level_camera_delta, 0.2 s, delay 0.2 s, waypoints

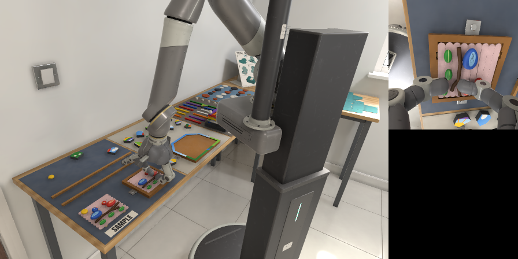R -120 575 741, -10 98 17, -83 -18 53, 12, tips 0 -19 158, 30 124 157, 0 16 160, -30 120 161. Base. Camera 1414, 2 45 89, 100 -4 0

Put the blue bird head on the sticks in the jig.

R460481541502561497510t500495500i500500500m500505500r500505496 B500500500
